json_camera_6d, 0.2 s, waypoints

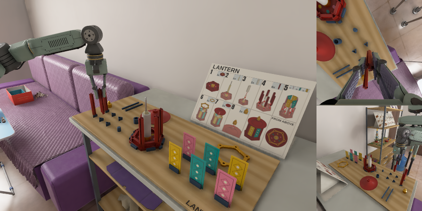R -258 -54 842, 0 90 43, -96 11 -24, 18. Base. Camera 480, 0 -90 -43
{"arm": {"position": [-0.258, -0.054, 0.842], "rotation": [0.264, 0.414, -0.871, -0.965, 0.110, -0.239], "gripper": 0.018}, "base": [0.000, 0.000, 0.000]}

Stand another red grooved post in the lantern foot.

{"arm": {"position": [-0.217, -0.044, 0.803], "rotation": [0.264, 0.414, -0.871, -0.965, 0.110, -0.240], "gripper": 0.010}, "base": [0.000, 0.000, 0.000]}
